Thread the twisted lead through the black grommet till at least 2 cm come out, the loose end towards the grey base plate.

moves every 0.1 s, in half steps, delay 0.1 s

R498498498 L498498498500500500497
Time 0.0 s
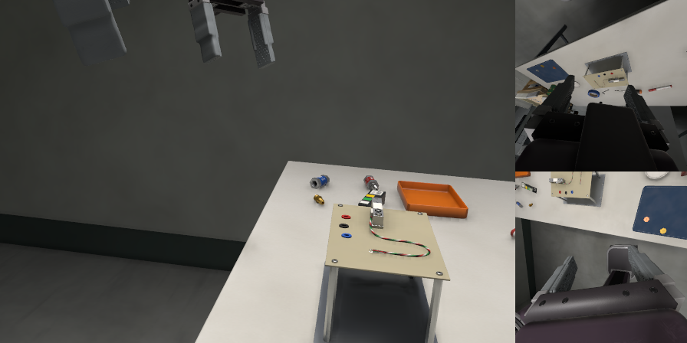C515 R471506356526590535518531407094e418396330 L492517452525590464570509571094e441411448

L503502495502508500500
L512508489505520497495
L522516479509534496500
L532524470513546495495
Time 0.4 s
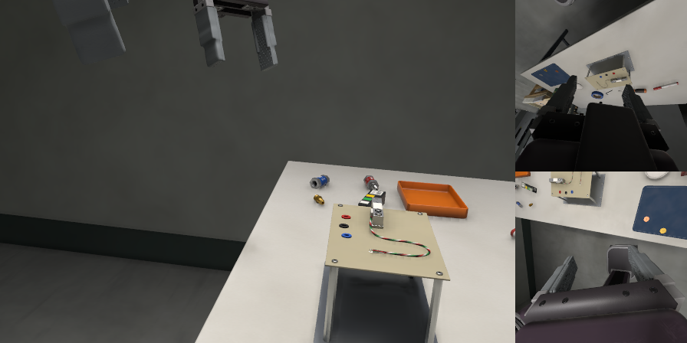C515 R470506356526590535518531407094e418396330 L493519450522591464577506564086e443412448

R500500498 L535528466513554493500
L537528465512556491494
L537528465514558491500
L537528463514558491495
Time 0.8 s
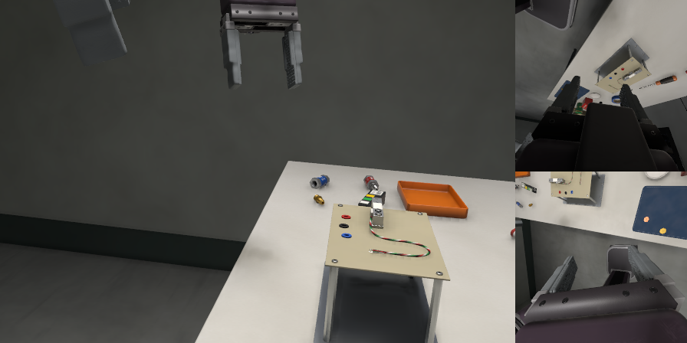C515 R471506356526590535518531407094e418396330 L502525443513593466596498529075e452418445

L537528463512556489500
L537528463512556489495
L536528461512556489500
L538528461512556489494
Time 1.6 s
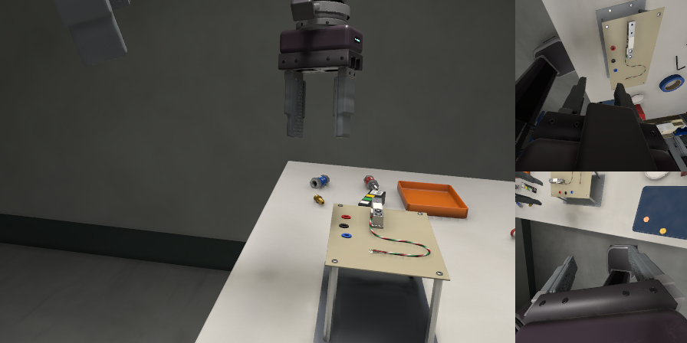C515 R471506356526590535518531407094e418396330 L519538427502598478583486445054e468432433

L538530457512556489500
L538530457512556487495
L537530455512556487500
L537530453512554487494
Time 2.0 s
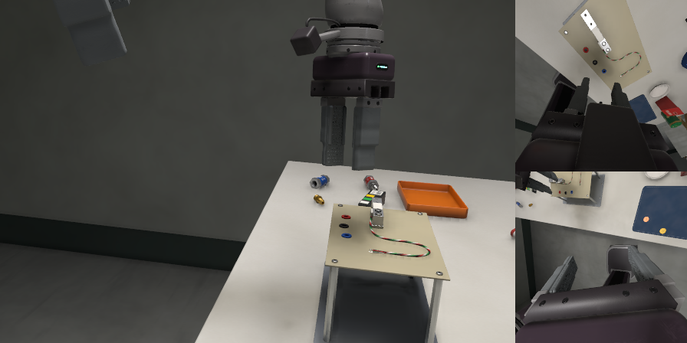C515 R471506356526590535518531407094e418396330 L527545418502599486551487415043e474441426

L538530451513554487500
L536530451513554487495
L537528453512552487500
L532526458512548487500
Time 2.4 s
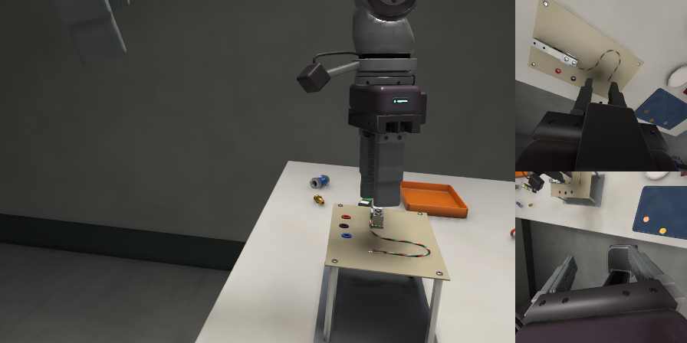C515 R471506356526590535518531407094e418396330 L536552407506600494512493401032e478450417

L527520463510540490500
L519514473507528492500
L511508483503516493500
L503502495501506496497
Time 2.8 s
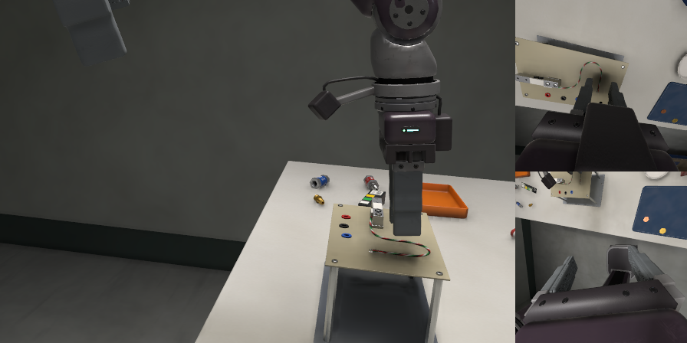C515 R471506356526590535518531407094e418396330 L541557400511599498485500401032e480458411

L498498500500502498497
L498498500500500500500
hold
hold
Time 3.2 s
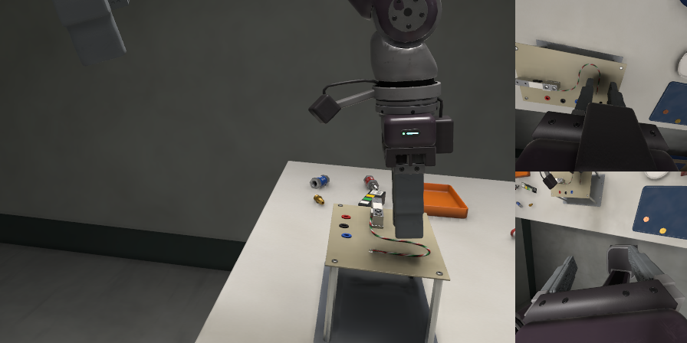C515 R471506356526590535518531407094e418396330 L542557400512599498484500401029e480458410

hold
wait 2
L494496501
hold
hold
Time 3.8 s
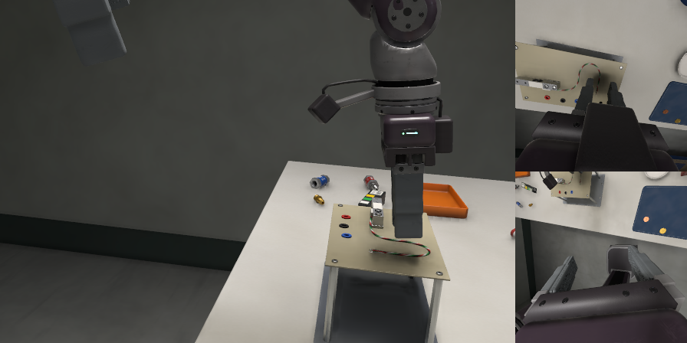C515 R471506356525590535518531407094e418396330 L541557400512599498484500401029e480458410

hold
L498498502500500500490
L498502502
L498506500500502500500
L498508500
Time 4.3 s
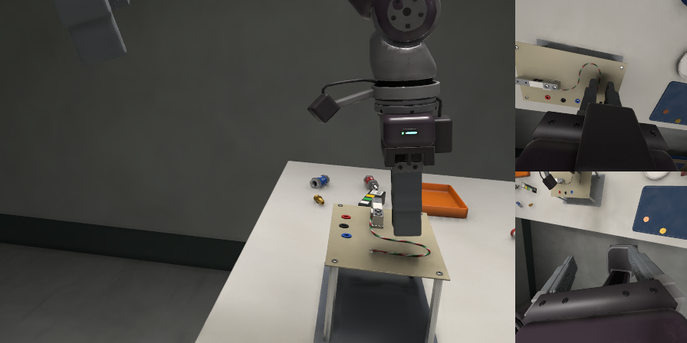C515 R471506356525590535518531407094e418396330 L541557400512599498484500401019e480458410

L498508500500502500500
L500508502
L500508502500502500500
L498508502
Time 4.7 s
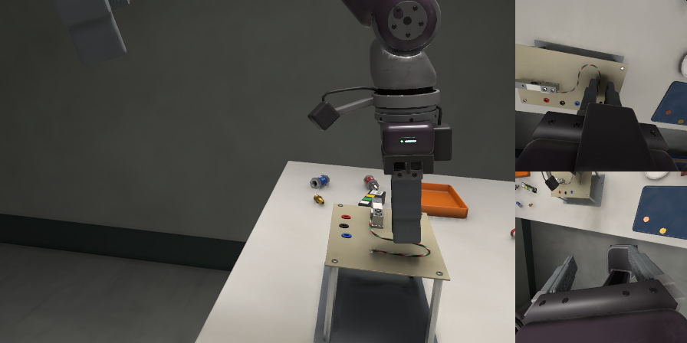C515 R471506356526590535518531407094e418396330 L542559400512599498483500402019e480460410

L498506500500502498500
L498506500500502498500
L498508500500502500500
L498508502500502500500
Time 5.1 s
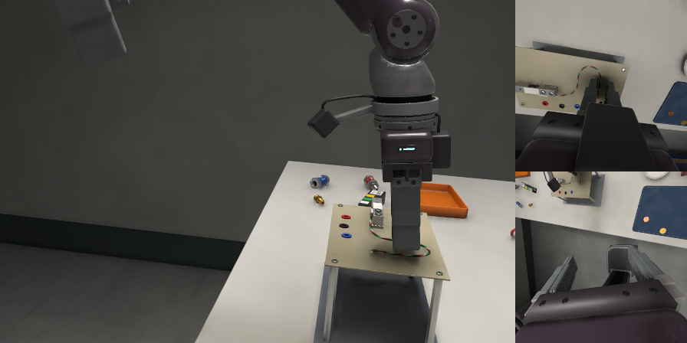C515 R471506356525590535518531407094e418396330 L542561400512599498481500402019e480462411

L498508502
L498506500
L498506500
L498506500
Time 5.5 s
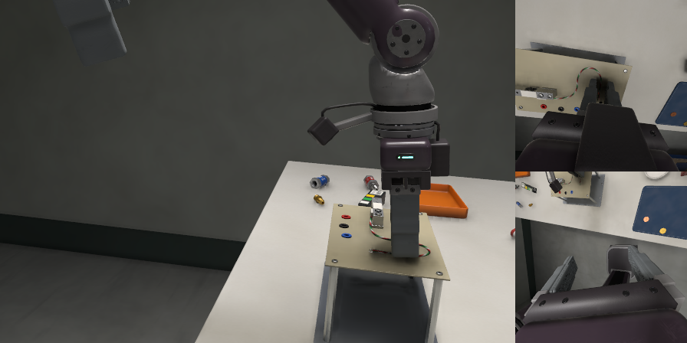C515 R471506356525590535518531407094e418396330 L542563401512599498480500402019e481464411

L498506500
L498504500
L498498500
hold
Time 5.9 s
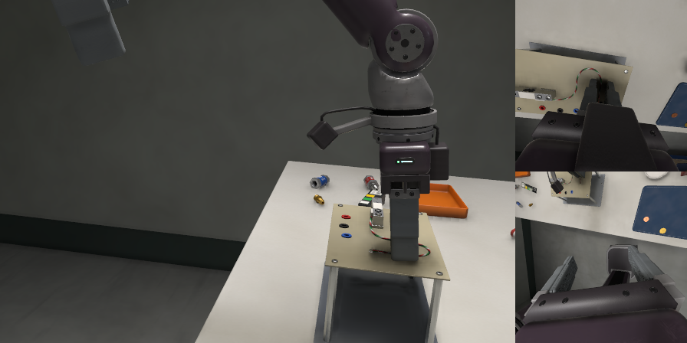C515 R471506356526590535518531407094e418396330 L542564401512599498480500402019e481465411

hold
hold
hold
hold
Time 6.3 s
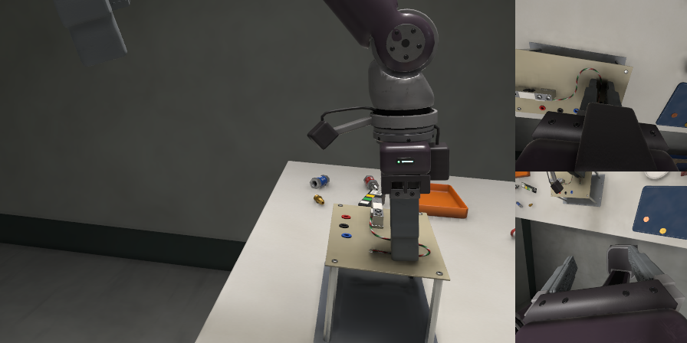C515 R471506356525590535518531407094e418396330 L542564401512599498480500402019e481465411

L498498500500500500481
hold
hold
hold
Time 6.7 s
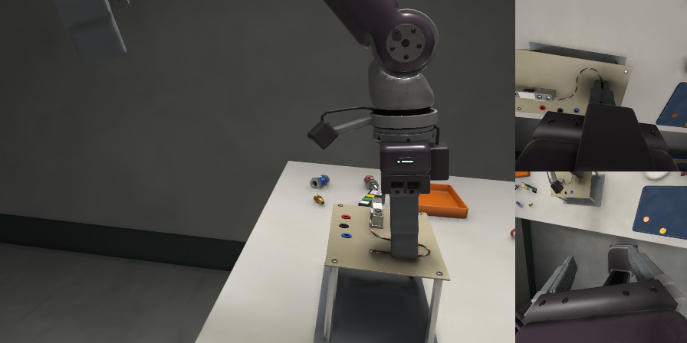C515 R471506356525590535518531407094e418396330 L542564401512599498480500402001e481465411

hold
hold
L497482505498500490500
L496468511498498480500
L492462520496494472500
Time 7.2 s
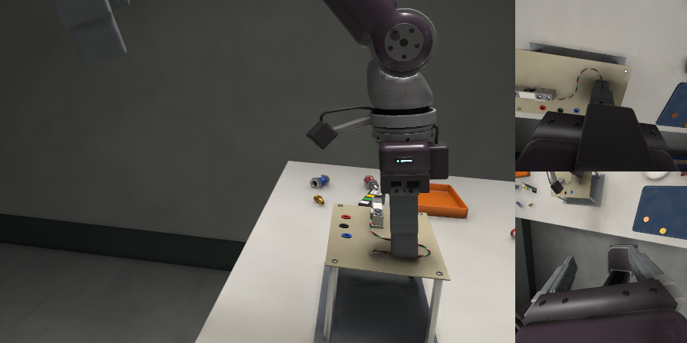C515 R471506356525590535518531407094e418396330 L542563401514599497480500402001e480462411

L490466529495492466500
L489474533497492466500
L488480538497492466500
L486486540497490466500
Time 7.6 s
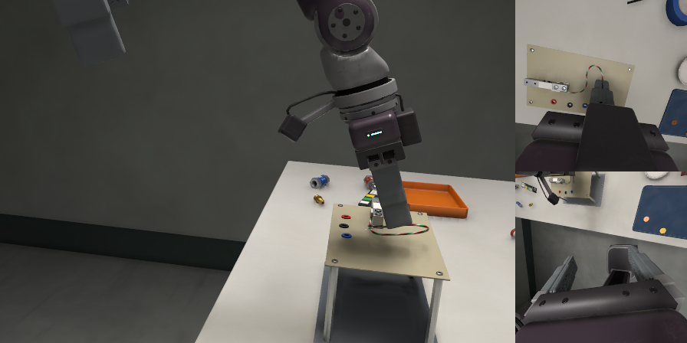C515 R471506356525590535518531407094e418396330 L540556406537593496485501401001e475450414

L486490540497490466500
L485494542496490464500
L484496538496492464500
L483500534498492464500
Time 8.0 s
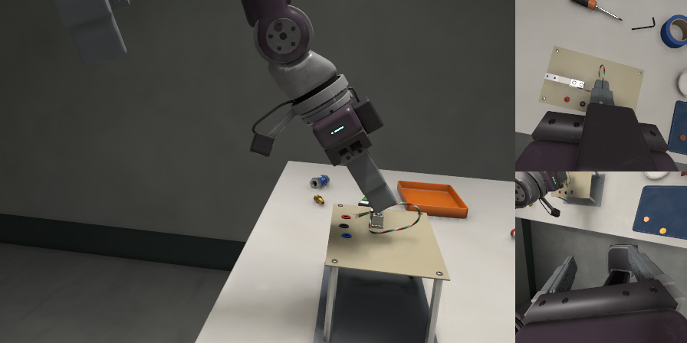C515 R471506356525590535518531407094e418396330 L538554415560580496493501400001e470447419

L484502530499492466500
L485502524499492469500
L489502517498496474500
L493500508498498484500
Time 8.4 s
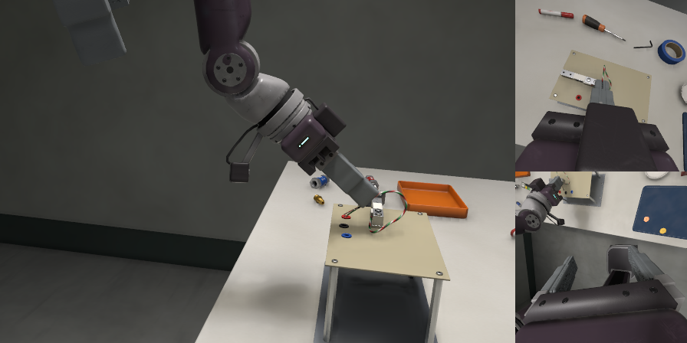C515 R471506356525590535518531407094e418396330 L535554421578563499498500400001e469452422

hold
hold
hold
hold
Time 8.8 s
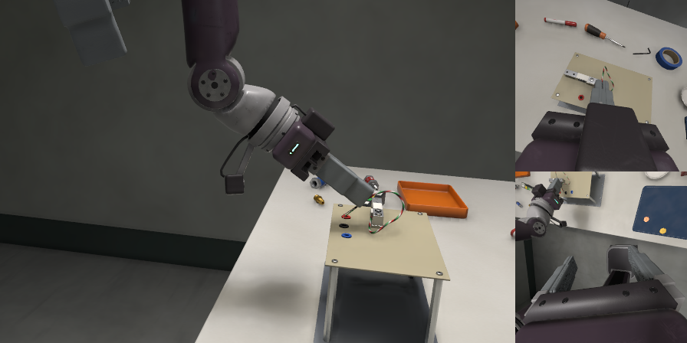C515 R471506356525590535518531407094e418396330 L534555422582558499499500400000e468455423

L500500500
L500500498
L500500498
hold
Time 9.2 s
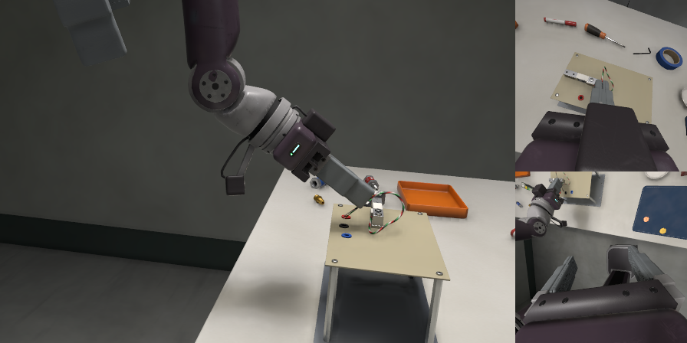C515 R471506356525590535518531407094e418396330 L534555422582558499499500400000e469455423

hold
hold
hold
L496496501500500484500
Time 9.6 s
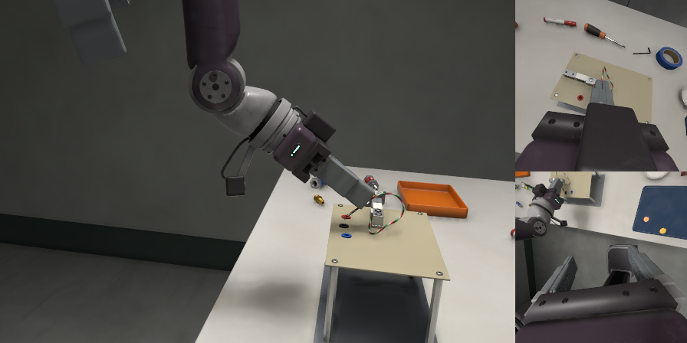C515 R471506356526590535518531407094e418396330 L534555422582558499499500400000e469455422

L492494502499500469500
L490494500498498464500
L490494500498498464500
L488496501498500464500
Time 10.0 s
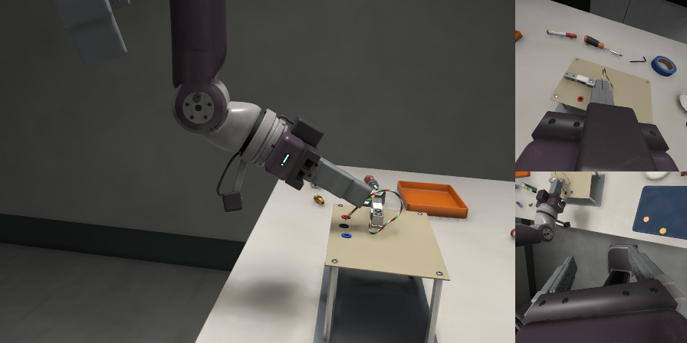C515 R471506356525590535518531407094e418396330 L534554422590543499500499400000e468462422

L488496501498500464500
L488496501498500462500
L488496501498500464500
L490500500499500478500
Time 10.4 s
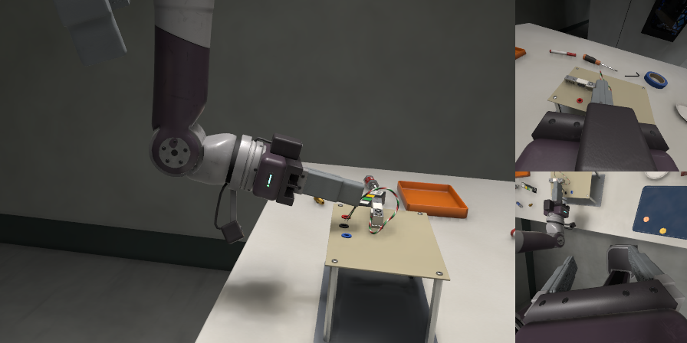C515 R471506356526590535518531407094e418396330 L532554422598518499500498400000e467475423

L494502501
L496502501
L496504501
L496506499
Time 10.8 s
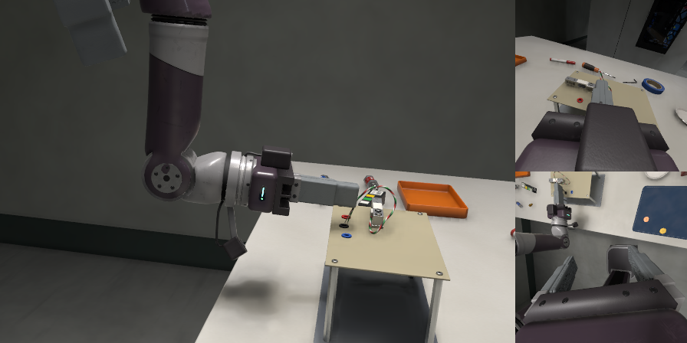C515 R471506356526590535518531407094e418396330 L531554422600508499499498400000e466481423

hold
L498500500
L498500500
hold
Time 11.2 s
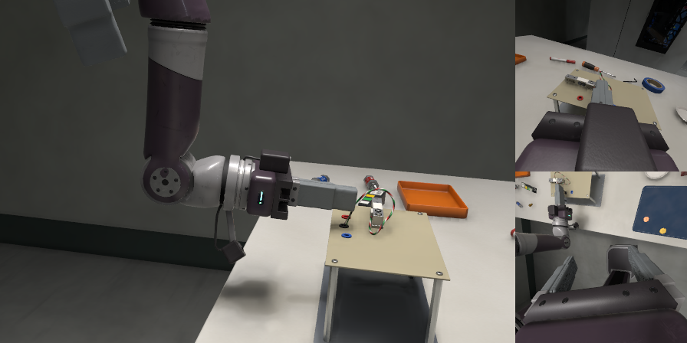C515 R471506356525590535518531407094e418396330 L531555422600508499499498400000e466482423

hold
hold
hold
hold
L496496501
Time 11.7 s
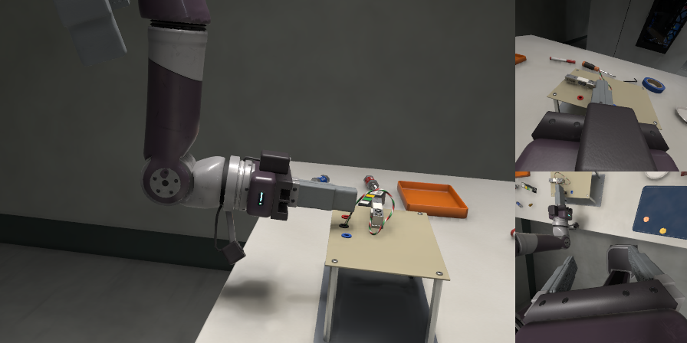C515 R471506356525590535518531407094e418396330 L531556422600509499499498400000e466483423

hold
hold
hold
L496500499500500490500
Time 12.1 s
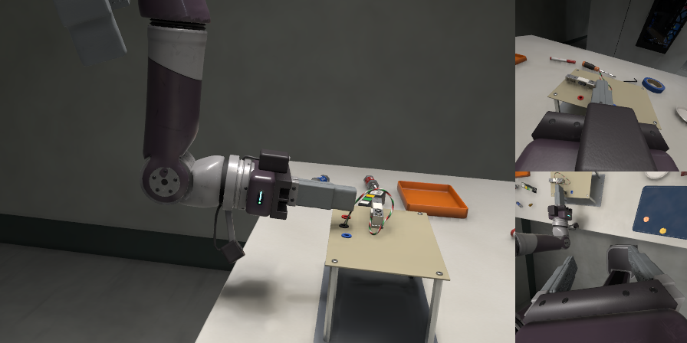C515 R471506356525590535518531407094e418396330 L531555422600509499499498400000e466482423

L492504500498500484500
L490510500
L492514500500500500500
L494516499501500504500
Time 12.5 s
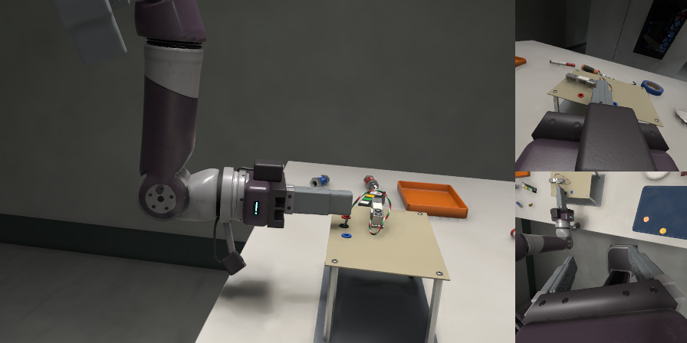C515 R471506356525590535518531407094e418396330 L530557422600502499499497400000e465488423

L494514499501500504533
L494508499
hold
L498498500
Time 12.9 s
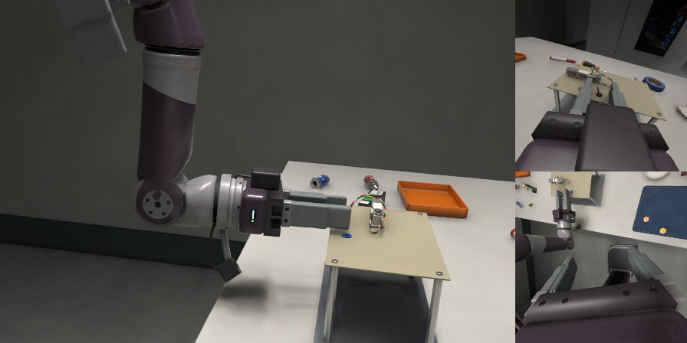C515 R471506356525590535518531407094e418396330 L529560422600504499499498400033e465489423

hold
hold
L505494505492496512500
L510490508483494524500
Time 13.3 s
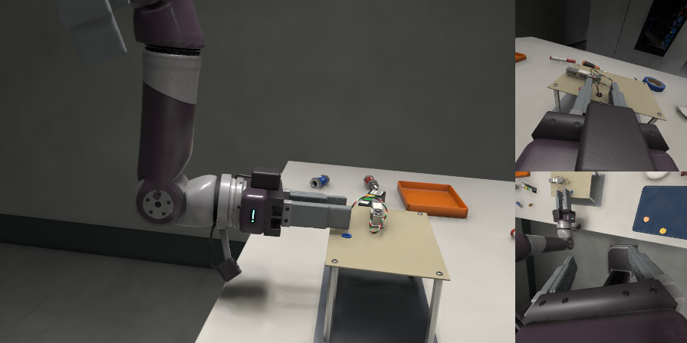C515 R471506356525590535518531407094e418396330 L529560423600505499500497400033e465489423

L510490510480494529500
L513490512480494531500
L513490512480494531500
L513490512480492529500
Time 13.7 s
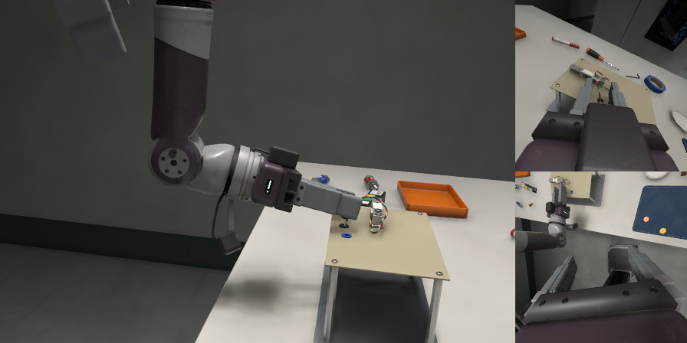C515 R471506356525590535518531407094e418396330 L532558425596526502506483402033e467476423

L510490510480492529500
L510490510480494529500
L510488510480494529500
L508490510482494529500
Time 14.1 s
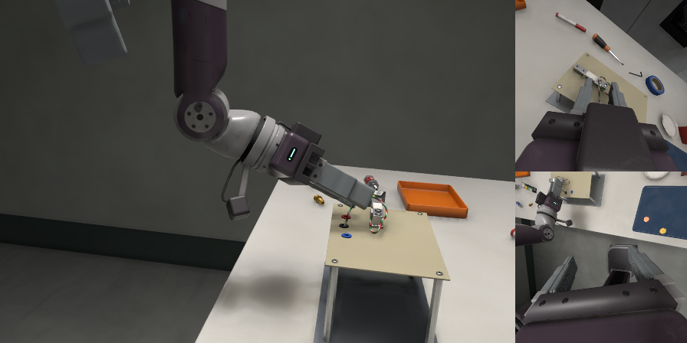C515 R471506356525590535518531407094e418396330 L535557427589546501516471406033e469464425

L505494505490496519500
hold
hold
L498496500
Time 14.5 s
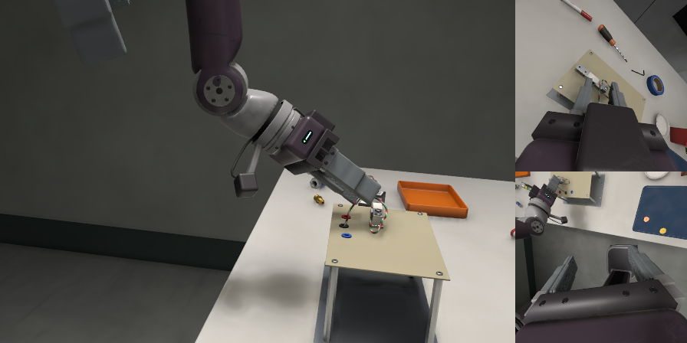C515 R471506356525590535518531407094e418396330 L536556428583556500522467408033e469457427

L498496500500500500467
hold
hold
hold
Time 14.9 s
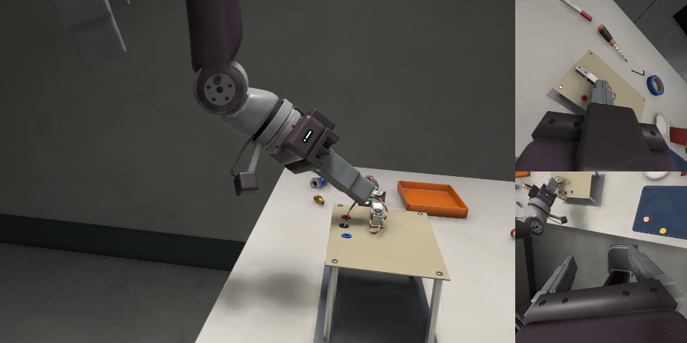C515 R471506356526590535518531407094e418396330 L536556428583556500522467408000e469457427

L498498498502502498500
L496494491510506490500
L493488485520510481500
L487490480525510476500
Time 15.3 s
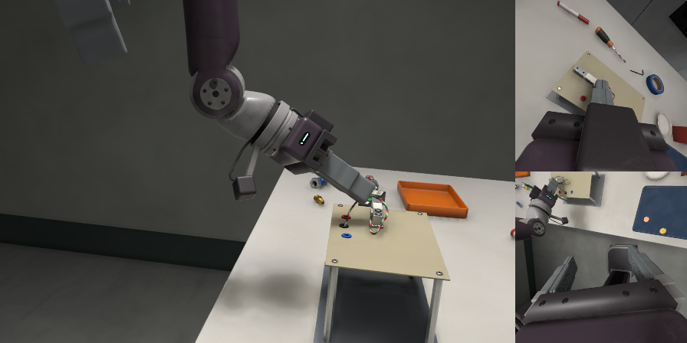C515 R471506356525590535518531407094e418396330 L536555427585552500518470406000e469458426

L487492478527512474500
L488500482527512476500
L489506488525512476500
L490510492523510476500
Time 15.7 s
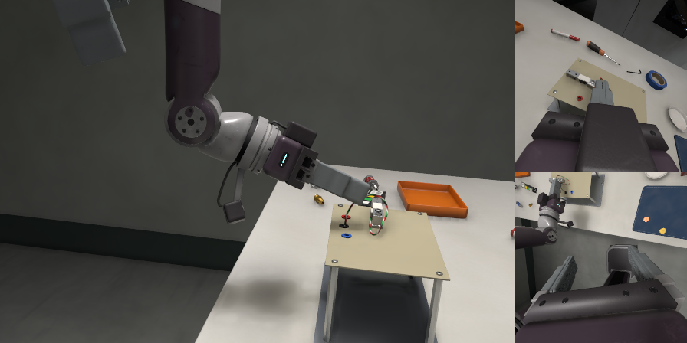C515 R471506356526590535518531407094e418396330 L533554423593536501506488401000e468464423

L489514496522510479500
L489518498513506487500
L492516500
L494512499
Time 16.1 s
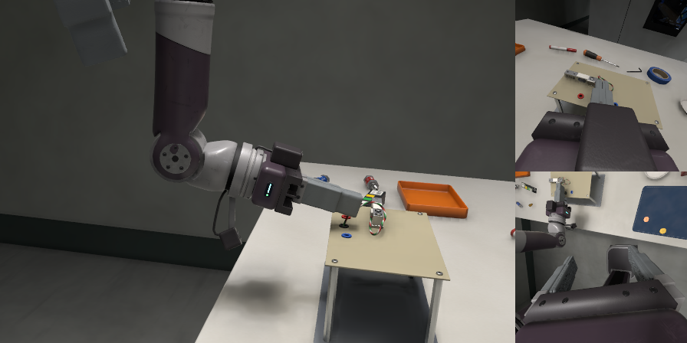C515 R471506356525590535518531407094e418396330 L532558422597524499499500400000e467475423

L496510499500500500533
hold
L498500500
hold
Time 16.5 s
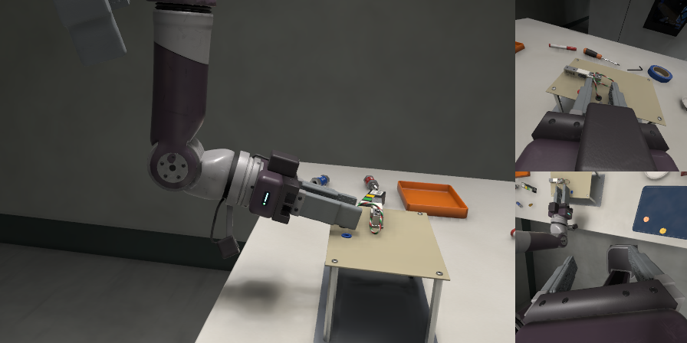C515 R471506356525590535518531407094e418396330 L531560422597524499499500400033e467478423

hold
hold
hold
hold
